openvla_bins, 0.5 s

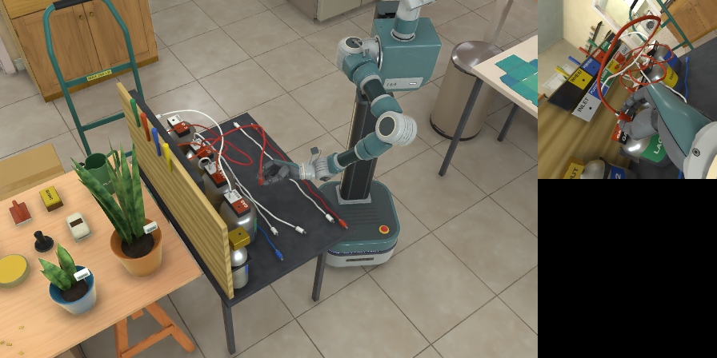R -22 4 1791, -74 55 -38, -66 -55 51, 11, tips 15 33 124, 24 59 125, 6 60 125, -10 43 56, -22 42 51. Base. Camera 2334, 1 -64 -77

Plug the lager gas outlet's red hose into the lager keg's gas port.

86 163 106 143 127 127 0 128 128 128 128 128 128 128 128 128 128 128 128 128 128 128 128 128 128
